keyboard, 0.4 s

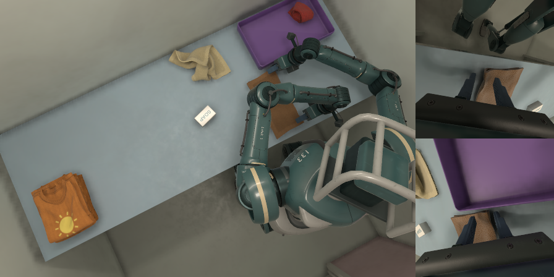R 288 1228 459, -41 91 -3, 82 39 42, 40. L 399 1227 250, -35 92 -17, -82 -38 -41, 40. Base. Camera 2061, 0 99 13, 100 0 0

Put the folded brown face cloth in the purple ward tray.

R> d7 r28 i3 q2 l2 z10 L> a12 r25 s6 i3 q5 l4 z10
